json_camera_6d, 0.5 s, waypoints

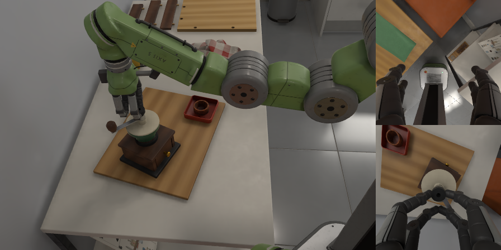R -145 -40 877, 7 65 76, 0 76 -65, 21, tips 19 -18 146, 18 19 147, -18 5 145, -18 -5 146. L 125 352 592, 7 65 76, -60 -58 56, 126, tips 18 74 147, 18 -74 147, -18 -74 147, -18 74 147. Base. Camera 832, -7 -65 -76
{"right": {"position": [-0.145, -0.040, 0.877], "rotation": [0.997, -0.048, -0.052, 0.003, 0.761, -0.649], "gripper": 0.021, "thumb": [0.019, -0.018, 0.146], "index": [0.018, 0.019, 0.147], "middle": [-0.018, 0.005, 0.145], "ring": [-0.018, -0.005, 0.146]}, "left": {"position": [0.125, 0.352, 0.592], "rotation": [-0.800, 0.489, -0.347, -0.596, -0.580, 0.556], "gripper": 0.126, "thumb": [0.018, 0.074, 0.147], "index": [0.018, -0.074, 0.147], "middle": [-0.018, -0.074, 0.147], "ring": [-0.018, 0.074, 0.147]}, "base": [0.000, 0.000, 0.000]}

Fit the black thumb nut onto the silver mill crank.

{"right": {"position": [-0.137, -0.052, 0.888], "rotation": [0.406, 0.675, -0.616, -0.911, 0.349, -0.219], "gripper": 0.006, "thumb": [0.019, 0.004, 0.136], "index": [0.018, -0.015, 0.130], "middle": [-0.018, -0.024, 0.127], "ring": [-0.018, 0.024, 0.127]}, "left": {"position": [0.124, 0.353, 0.592], "rotation": [-0.800, 0.489, -0.347, -0.596, -0.580, 0.555], "gripper": 0.126, "thumb": [0.018, 0.074, 0.147], "index": [0.018, -0.074, 0.147], "middle": [-0.018, -0.074, 0.147], "ring": [-0.018, 0.074, 0.147]}, "base": [0.000, 0.000, 0.000]}
